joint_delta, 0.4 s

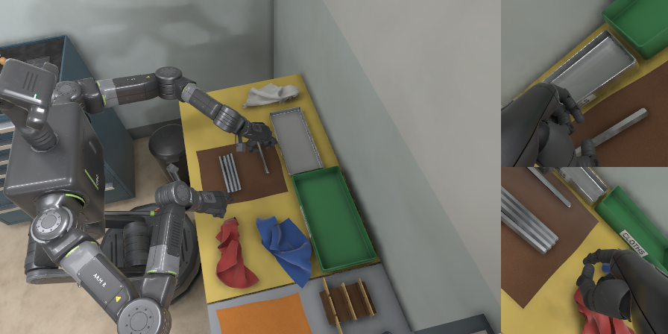R joints 94 57 -88 133 -122 79 -109, 417 -172 78, -8 -1 -100, 99 14 -8, 0, tips 33 78 95, 29 110 121, 5 40 64, -10 37 59, -22 37 55. L joints 81 17 -74 80 41 -79 61, 627 35 46, 0 0 -100, -100 -1 0, 12, tips 17 -27 106, 18 -65 107, 6 -43 74, -10 -40 66, -21 -39 59. Torso joints 215. Base. Camera 488 -621 1037, 7 51 -86, 97 -23 -6

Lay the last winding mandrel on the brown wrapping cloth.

R503500502501503502500500t500501500i500500500m500500500r500500500l500500500 L502503484499502515511501t500500501i500500500m500500500r500500500l500500500 T498 B500500500
